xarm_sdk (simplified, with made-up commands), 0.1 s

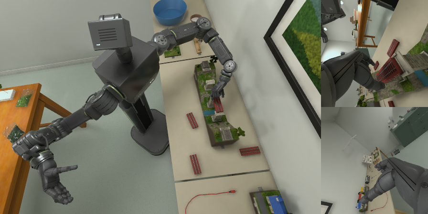R 264 -490 598, 88 47 -10, 44 -87 -22, 81, tips 13 -10 103, 18 89 104, 3 90 105, -11 90 102, -24 88 86. L 462 264 202, 50 -32 -81, 55 84 1, 37, tips 12 -6 105, 12 -73 106, 6 -36 62, -9 -33 55, -19 -34 49. Base. Camera 530 -290 1115, -33 29 -90, 80 59 -10
right.set_servo_cartesian([263.7, -490.1, 597.8, -114.8, -75.7, -37.5])
right.set_gripper_position(850)
right.move_thumb(12.5, -10.3, 103.3)
right.move_index(17.8, 89.0, 104.3)
right.move_middle(3.3, 89.6, 105.3)
right.move_ring(-10.6, 89.9, 102.2)
right.move_little(-23.6, 87.9, 85.8)
left.set_servo_cartesian([461.5, 264.4, 202.3, 179.2, 36.0, 146.3])
left.set_gripper_position(386)
left.move_thumb(12.4, -5.5, 104.9)
left.move_index(12.3, -73.1, 105.5)
left.move_middle(5.6, -36.4, 61.8)
left.move_ring(-8.6, -33.4, 55.0)
left.move_little(-18.6, -33.8, 49.1)
base.move(0.0, 0.0, 0.0)

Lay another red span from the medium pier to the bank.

right.set_servo_cartesian([263.7, -490.1, 597.8, -114.8, -75.7, -37.6])
left.set_servo_cartesian([457.5, 270.2, 225.0, 180.0, 29.5, 156.2])
left.set_gripper_position(389)
left.move_thumb(12.3, -5.7, 104.9)
left.move_index(12.2, -73.3, 105.5)
left.move_middle(5.6, -36.4, 61.9)
left.move_ring(-8.6, -33.4, 55.1)
left.move_little(-17.6, -32.8, 50.0)
